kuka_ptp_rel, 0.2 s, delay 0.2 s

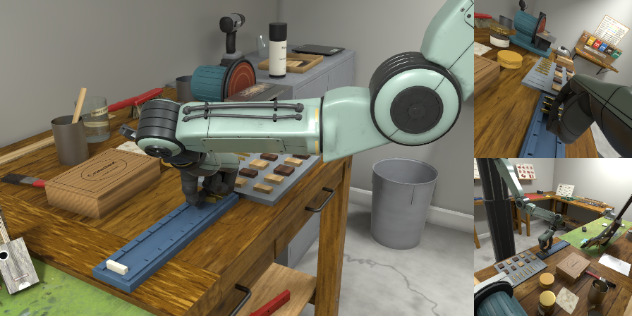R joints -21 26 60 -44 -96 119, 647 49 28, 20 -12 -97, -9 -99 11, 0, tips 22 48 129, 25 64 131, 8 54 76, -13 51 67. Torso joints 809. Base. Camera 151 649 463, 52 -75 -41, -83 -56 -2

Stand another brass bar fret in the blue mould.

PTP_REL {A1 -0.49, A2 -0.94, A3 0.53, A4 -0.92, A5 1.48, A6 2.27}
